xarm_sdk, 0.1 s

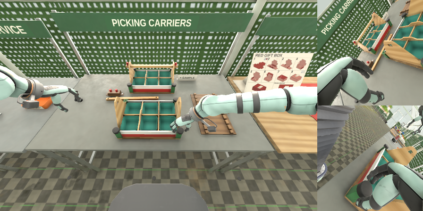R 404 -107 85, 0 -1 -100, 1 100 -1, 45, tips 13 10 105, 18 69 105, 4 67 105. L 438 360 241, 0 0 -100, -94 34 0, 45, tips 13 -11 105, 18 -68 106, 3 -68 105. Base. Head 0 42. Camera 135 1 578, 66 0 -75, 0 -100 0
right.set_servo_cartesian([403.9, -107.1, 84.7, -179.5, 0.1, 179.6])
right.set_gripper_position(479)
right.move_thumb(12.7, 10.0, 104.6)
right.move_index(18.0, 68.6, 105.3)
right.move_middle(3.8, 67.3, 105.0)
left.set_servo_cartesian([438.1, 360.3, 240.6, 179.8, 0.0, -110.1])
left.set_gripper_position(471)
left.move_thumb(12.5, -10.7, 104.6)
left.move_index(17.8, -68.0, 105.6)
left.move_middle(3.1, -67.8, 105.0)
base.move(0.0, 0.0, 0.0)
head.move(-0.1, 42.0)

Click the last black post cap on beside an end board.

right.set_servo_cartesian([403.8, -107.3, 88.5, -179.5, 0.1, 179.6])
right.set_gripper_position(470)
right.move_thumb(13.1, 10.1, 104.9)
right.move_index(17.7, 67.9, 105.3)
right.move_middle(3.8, 67.7, 105.0)
left.set_servo_cartesian([438.1, 360.2, 240.7, 179.8, 0.0, -110.1])
left.set_gripper_position(476)
left.move_thumb(12.6, -10.7, 104.7)
left.move_middle(3.2, -67.9, 104.9)
